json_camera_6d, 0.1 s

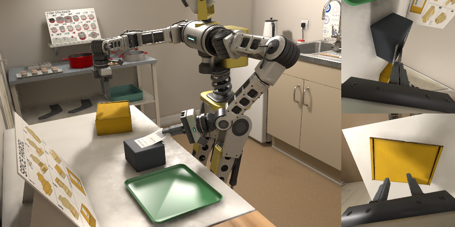R -293 -92 1577, 7 94 34, 47 27 -84, 45. L -16 66 1241, -94 22 26, -32 -83 -45, 0. Base. Camera 1434, -6 -94 -34
{"right": {"position": [-0.293, -0.092, 1.577], "rotation": [0.878, -0.221, 0.424, 0.472, 0.270, -0.839], "gripper": 0.045}, "left": {"position": [-0.016, 0.066, 1.241], "rotation": [-0.120, 0.505, -0.855, -0.324, -0.834, -0.447], "gripper": 0.000}, "base": [0.000, 0.000, 0.000]}

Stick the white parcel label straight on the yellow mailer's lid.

{"right": {"position": [-0.308, -0.099, 1.564], "rotation": [0.973, -0.136, 0.186, 0.221, 0.324, -0.920], "gripper": 0.040}, "left": {"position": [-0.012, 0.038, 1.234], "rotation": [-0.118, 0.505, -0.855, -0.324, -0.834, -0.447], "gripper": 0.000}, "base": [0.000, 0.000, 0.000]}
